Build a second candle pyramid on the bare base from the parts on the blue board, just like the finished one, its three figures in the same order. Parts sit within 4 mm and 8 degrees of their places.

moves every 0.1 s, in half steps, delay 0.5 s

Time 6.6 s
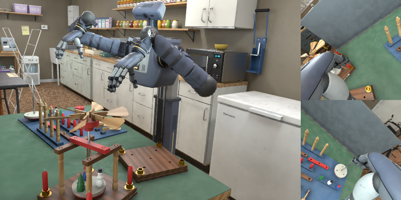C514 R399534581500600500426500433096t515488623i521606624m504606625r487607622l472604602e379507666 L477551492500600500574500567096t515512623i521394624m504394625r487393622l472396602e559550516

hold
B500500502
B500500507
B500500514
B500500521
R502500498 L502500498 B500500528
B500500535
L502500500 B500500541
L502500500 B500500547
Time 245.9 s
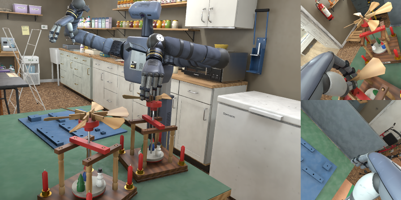C514 R383515603500600500436500424096t515488623i521606624m504606625r487607622l472604602e367506686 L499554469495600492505509599000t515460624i524444625m507444626r490457555l478458551e574522534

L512500513500566502500
L512500511500562500500
L512500509500556500500
L509500506500542500500
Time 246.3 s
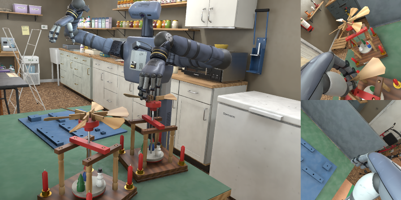C514 R383515603500600500436500424096t515488623i521606624m504606625r487607622l472604602e367506686 L499554472495600498542504591000t515460624i524444625m507444626r490457555l478458551e580524538

L505500503500528500500e496494499
L504500503500514500500
hold
hold
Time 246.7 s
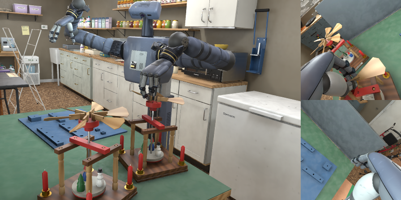C514 R383515603500600500436500424096t515488623i521606624m504606625r487607622l472604602e367506686 L502554475494600500580505560000t515460624i524444625m507444626r490457555l478458551e582525539

hold
Lt501493498i499504498m499504498
Lt500501500i500501500m500501500
L500500500t500501500i500498500m500498500
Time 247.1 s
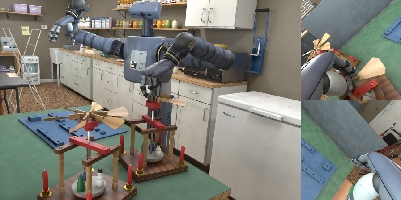C514 R383515603500600500436500424096t515488623i521606624m504606625r487607622l472604602e367506686 L503554475494600501589505545000t515460624i524444625m507444626r490457555l478458551e582524539

Lt500502500i500497500m500497500
Lt500503500i500496500m500496500
Lt500506500i500495500m500496500r500501502l500501501
Li500497500r500502506l501502505
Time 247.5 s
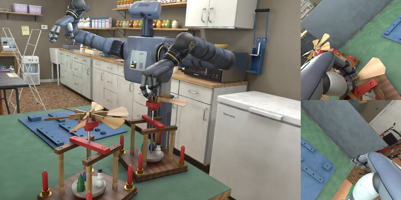C514 R383515603500600500436500424096t515488623i521606624m504606625r487607622l472604602e367506686 L503554475494600501589505545001t515461625i524444625m507444626r490457555l478458551e582524539

Lt500503499i500499500r500501504l501501504
Lr501502504l501502504
Lm500501499r500501505l501501504
L500490500r500501505
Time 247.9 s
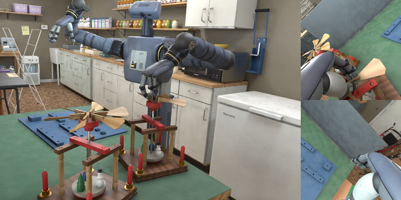C514 R383515603500600500436500424096t515488623i521606624m504606625r487607622l472604602e367506686 L503554475494600501589505545009t514464625i524440625m507440626r490457556l478459551e582524539

L502472500r500499503l500499503
L499454504500502500500m499500500r500500502l500500501
L494444511500504500500l500500501
L478444528500512500500t500501500i500499500m500498500
